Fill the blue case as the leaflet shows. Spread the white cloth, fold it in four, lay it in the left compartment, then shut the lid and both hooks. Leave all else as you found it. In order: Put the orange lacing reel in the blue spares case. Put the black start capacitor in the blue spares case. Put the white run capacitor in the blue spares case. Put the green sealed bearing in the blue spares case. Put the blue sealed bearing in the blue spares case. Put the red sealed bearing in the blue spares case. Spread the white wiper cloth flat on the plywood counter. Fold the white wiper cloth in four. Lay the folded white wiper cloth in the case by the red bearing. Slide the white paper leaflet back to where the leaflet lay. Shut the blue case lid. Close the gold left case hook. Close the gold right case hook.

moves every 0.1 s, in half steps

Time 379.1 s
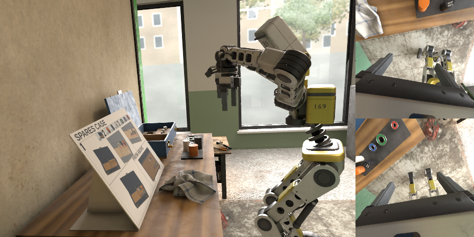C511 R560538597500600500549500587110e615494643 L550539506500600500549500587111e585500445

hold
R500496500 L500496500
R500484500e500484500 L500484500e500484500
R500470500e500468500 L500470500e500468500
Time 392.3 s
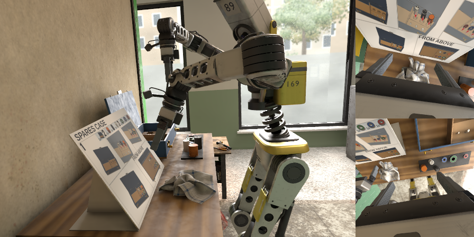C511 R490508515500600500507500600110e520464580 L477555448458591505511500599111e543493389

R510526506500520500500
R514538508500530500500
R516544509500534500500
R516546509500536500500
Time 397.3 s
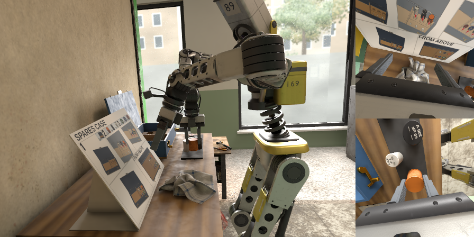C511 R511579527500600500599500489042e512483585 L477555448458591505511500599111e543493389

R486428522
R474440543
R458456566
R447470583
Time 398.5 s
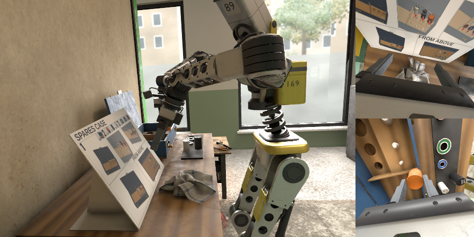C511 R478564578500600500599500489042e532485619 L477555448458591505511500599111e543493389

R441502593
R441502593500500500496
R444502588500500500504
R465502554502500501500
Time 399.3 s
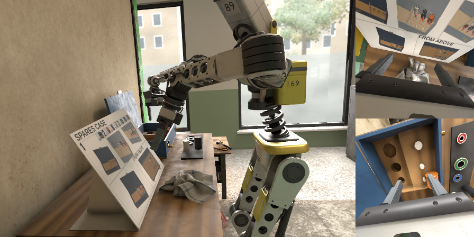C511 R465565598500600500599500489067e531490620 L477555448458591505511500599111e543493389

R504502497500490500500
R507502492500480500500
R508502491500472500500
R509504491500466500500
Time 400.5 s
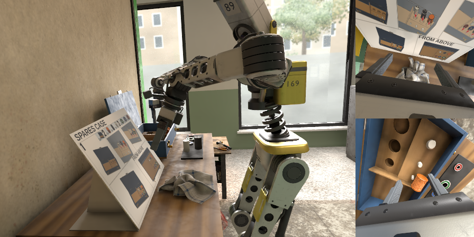C511 R471567592500600500581500558067e533491622 L477555448458591505511500599111e543493389

R511504488500464500500e503496502
R511502488500462500500e502496501
R510502490500462500500e502498501
R510504490500464500500
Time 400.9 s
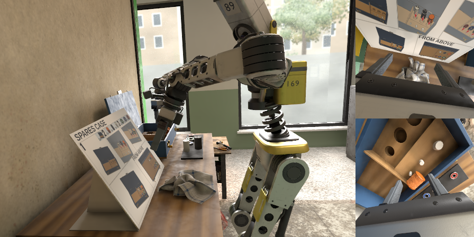C511 R474568590500600500562500578067e534491623 L477555448458591505511500599111e543493389

R510504490500464500500
R510504490500464500500
R510504490500464500500
R510504490500462500500
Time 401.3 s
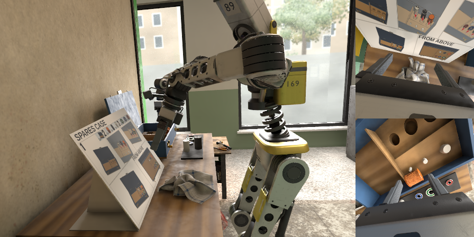C511 R476569587500600500538500592067e534492624 L477555448458591505511500599111e543493389

R510504490500462500500
R510508490500466500500
R508512491500470500500
R506522494500478500500
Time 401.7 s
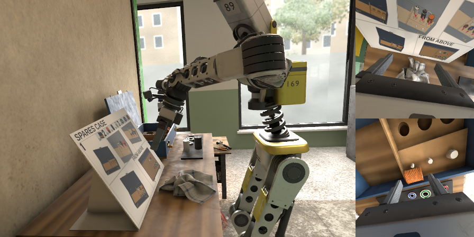C511 R478571585500600500515500599067e535493624 L477555448458591505511500599111e543493389

R502532497500488500500
R501536498
R500534500500498500500e491504492
R500526500e492502493
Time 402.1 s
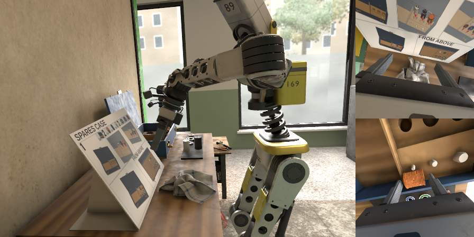C511 R478578585500600500511500599067e533495623 L477555448458591505511500599111e543493389

R500516500500500500500e497504498
Re497504498
hold
R500500500
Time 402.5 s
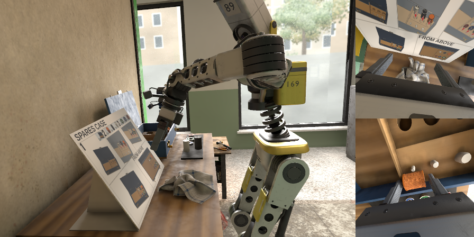C511 R478580585500600500511500599067e533496623 L477555448458591505511500599111e543493389

R500500500500500500475
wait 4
R500500500500500500490
hold
hold
R500492500
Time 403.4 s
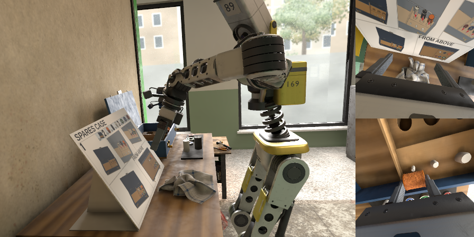C511 R478579585500600500511500599049e533496623 L477555448458591505511500599111e543493389

R500482500
R499468497
R502456492
R507452474
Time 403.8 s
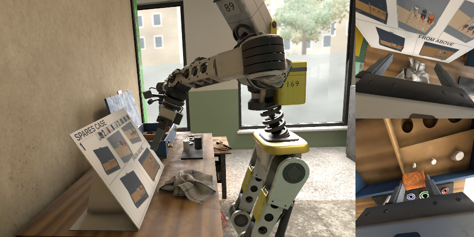C511 R479572584500600500511500599049e534493623 L477555448458591505511500599111e543493389

R512456454500502500500
R516468438500510500500
R518480432500516500500
R517492436500526500500
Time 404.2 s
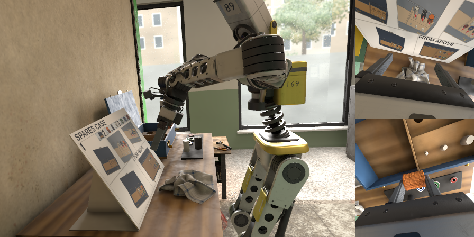C511 R482566571500600500520500598049e531489620 L477555448458591505511500599111e543493389

R515500444500534500500
R512504450498536499500
R513504452498538499500e478490474
R513502452500538500500
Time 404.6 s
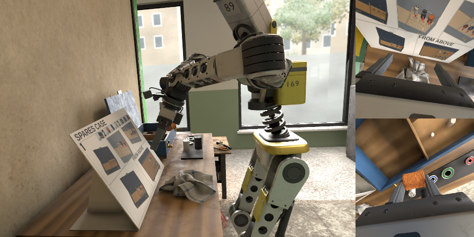C511 R485567561500600500543500591049e527488615 L477555448458591505511500599111e543493389

R513502452500538500500
R513504452500538500500
R513504452500538500500
R513502452500538500500
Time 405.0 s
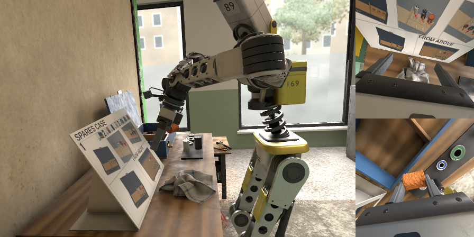C511 R488567550500600501569500573049e522487609 L477555448458591505511500599111e543493389

R513502452497538501500
R513504452497538501500
R512504454500538500500
R511502451500538500500e480490459
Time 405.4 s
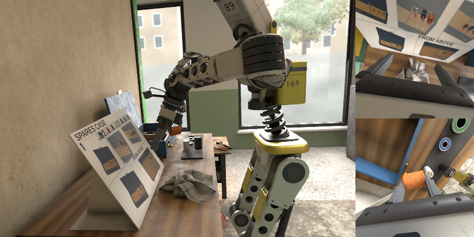C511 R491568539500600500586500551049e518486602 L477555448458591505511500599111e543493389

R511502451500538500500
R512504454500538500500
R513504452500538500500
R513502452500540500500
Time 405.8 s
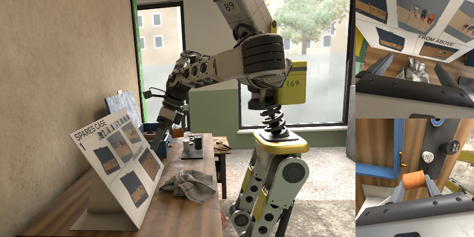C511 R494569529500600500597500524049e514485593 L477555448458591505511500599111e543493389

R513502452500538500500
R513504452500538500500
R512504454500534500500
R511506460498522499500
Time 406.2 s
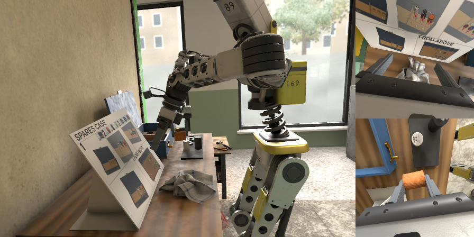C511 R497570519500600501600500498049e511485584 L477555448458591505511500599111e543493389

R509508468497506501500
R506512478499486502500
R503512486500470500500
R503514490500464500500
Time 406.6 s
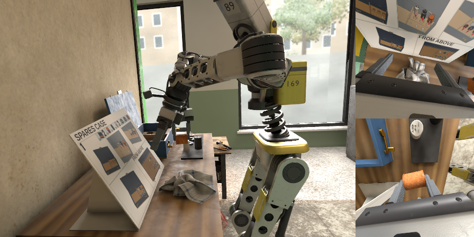C511 R498572515500600500599500511049e510487579 L477555448458591505511500599111e543493389

R502516492500462500500
R503516490500462500500e496506486
R503514490500462500500
R501514489500462500500
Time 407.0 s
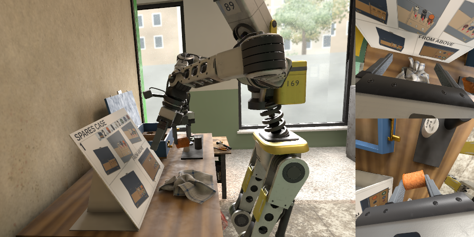C511 R498575513500600500592500538049e509489577 L477555448458591505511500599111e543493389

R501516489500462500500
R503514490500462500500
R503514490500462500500
R503514490500462500500
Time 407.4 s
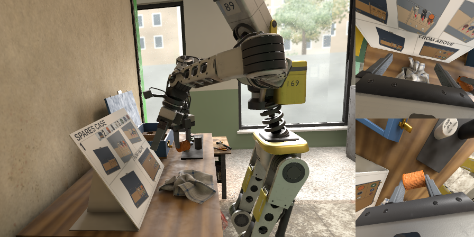C511 R499579510500600500578500563049e508492575 L477555448458591505511500599111e543493389

R501516489500462500500
R501514489500462500500
R503514490500462500500
R503514490499464502500
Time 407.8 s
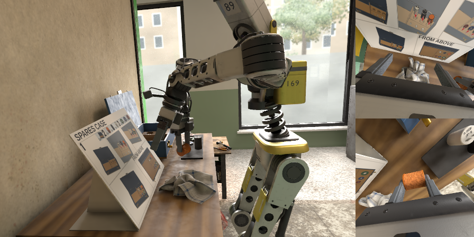C511 R500582508500600500557500582049e507495573 L477555448458591505511500599111e543493389

R503516490500464500500
R503516490500462500500
R503516490500462500500
R503514490500462500500
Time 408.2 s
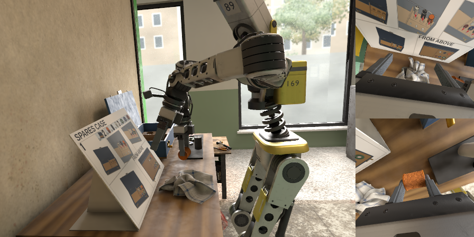C511 R500585506500600500531500595049e507498570 L477555448458591505511500599111e543493389

R503514490500464500500
R502516492500472500500
R501518494500480500500
R500520496500488500500
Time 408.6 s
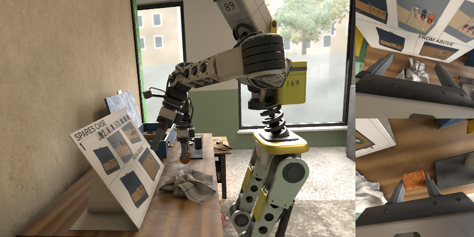C511 R501589504500600500512500599049e507500568 L477555448458591505511500599111e543493389

R500520500
R500516500
R500510500500500500519
hold
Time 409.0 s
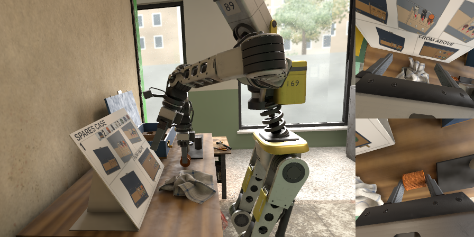C511 R501592504500600500511500599067e507503568 L477555448458591505511500599111e543493389

hold
hold
R500498500
R500490500
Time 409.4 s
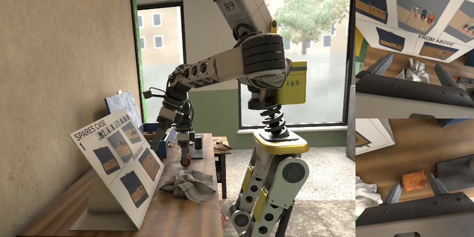C511 R501592504500600500511500599068e507503568 L477555448458591505511500599111e543493389

R500478500
R500466500500500504497e502466501
R503460499501500510500e503458499
R507472499503500520500
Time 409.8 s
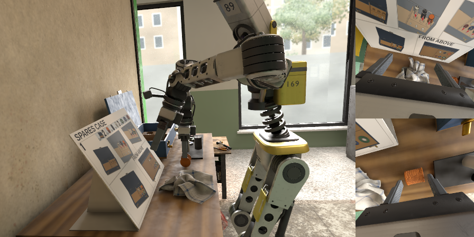C511 R501585504495600500511500599065e507497568 L477555448458591505511500599111e543493389

R510486499504500530500
R510496499504500534500
R511498497505500537500
R513500498505500537500
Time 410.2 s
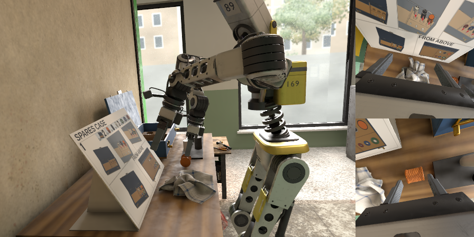C511 R503584504469595503511500599065e508491561 L477555448458591505511500599111e543493389

R513500498505500537500
R513498498505500537500e503518454
R512496500506500538500e500544463
R513498501506500538500e500556468
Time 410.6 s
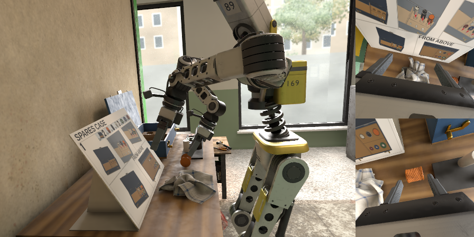C511 R506583504444583506511500599065e509494552 L477555448458591505511500599111e543493389

R513498498506500535500e503552465
R511496497503500527500e505540471
R507496499501500519500e503526479
R503500502501500510500
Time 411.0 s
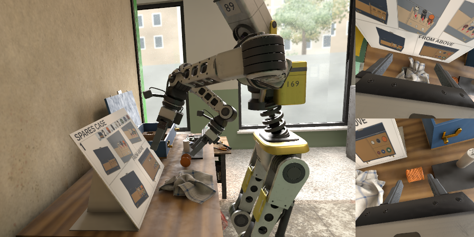C511 R508582504430571507511500599065e509502546 L477555448458591505511500599111e543493389

hold
R500502500
hold
R500500500498502499500
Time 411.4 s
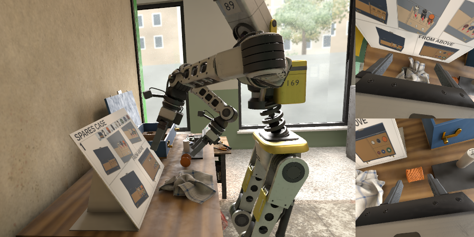C511 R508583503430571508511500599065e510503545 L477555448458591505511500599111e543493389

R499500502495504497500e496510516
R498500503491508492500e493514528
R499502506485514487500e491522545
R498502508479518484500
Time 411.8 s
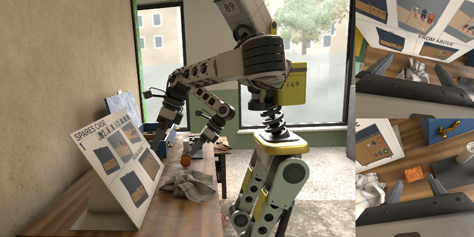C511 R508583504435576507519508598065e508506551 L477555448458591505511500599111e543494389

R498502508476520482500
R496502507476522482500
R497502505476522482500
R497502505477522480500
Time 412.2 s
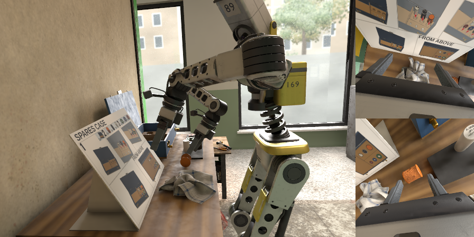C511 R507583506447585502537521591065e507508563 L477555448458591505511500599111e543494389

R498502508475522479500
R496502507474522481500
R497502505476522482500
R497500505476522482500
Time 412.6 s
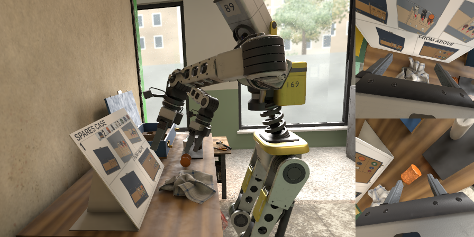C511 R507584507460591493555529578065e507511575 L477555448458591505511500599111e543494389

R497500505476522482500
R497500505476522482500
R497500505475522479500
R497500505474522481500
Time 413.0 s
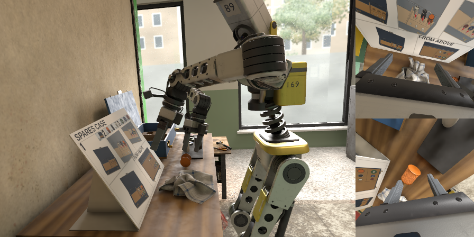C511 R506584508472594482571533562065e510514586 L477555448458591505511500599111e543494389

R495500504476522482500
R496498503476520482500
R495498504476520482500
R497498505477522480500
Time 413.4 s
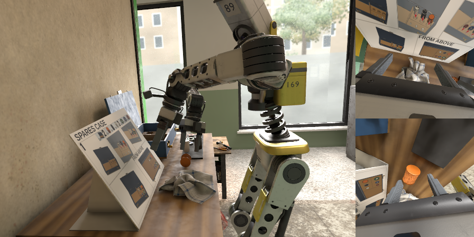C511 R505583509481593469584532544065e514518596 L477555448458591505511500599111e543494389

R495498504475522479500
R495498504474522481500
R495498504476522482500
R495496504476522482500
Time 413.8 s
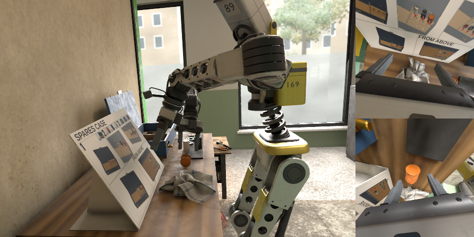C511 R504583510488588454594525523065e520522605 L477555448458591505511500599111e543494389

R495496504476522482500
R494496503476522482500
R494496503474522481500
R493496505474522481500
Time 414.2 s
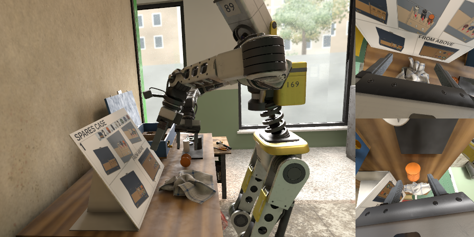C511 R503582511491580440599513503065e526526612 L477555448458591505511500599111e543494389

R493498505476520482500
R493502501478520483500
R494518494485516487500
R495534488491510492500
